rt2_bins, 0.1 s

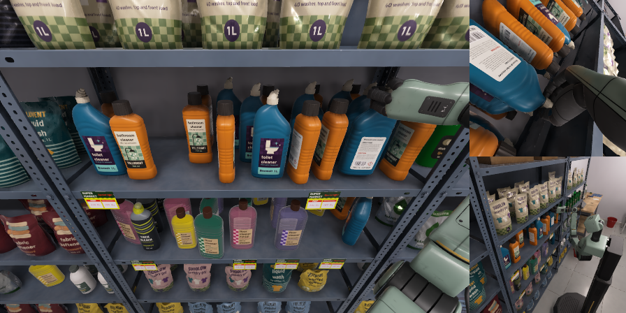R 611 -397 1396, 98 -21 4, 21 98 0, 22, tips 20 35 148, 30 76 150, 9 76 149, -13 52 68. Base. Head 0 31. Camera 121 -1 1512, 85 0 -52, 0 -100 0

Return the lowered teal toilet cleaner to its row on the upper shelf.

0 129 128 128 128 128 128 240 128 128 128 128 128 128 128 128 128 128 128 128 128 128 128 128 128
